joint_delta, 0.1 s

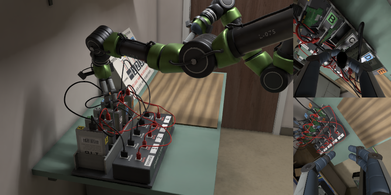R joints 22 5 137 61 -102 138, 470 -223 309, 27 27 -92, -52 -77 -38, 32, tips 0 -25 145, 12 24 147, -12 24 147. L joints -17 55 41 21 -73 144, 734 -9 193, -16 8 -98, 61 -78 -16, 12, tips 0 1 143, 12 -13 143, -12 -42 147. Torso joints 722. Base. Camera 329 954 690, 24 -87 -43, -97 -25 -2

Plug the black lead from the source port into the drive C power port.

R500500500500500500499t500500501i500500500m500500500 L499499492499510501488t500479487i500529483m500500500 B500500500
